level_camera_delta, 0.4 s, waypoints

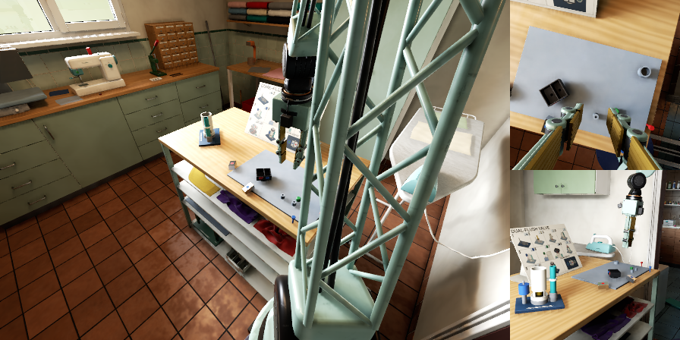R 128 462 622, 3 100 8, 81 2 -58, 46. Camera 642, 0 64 77, 100 0 0

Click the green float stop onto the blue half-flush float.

R541583448498512498500
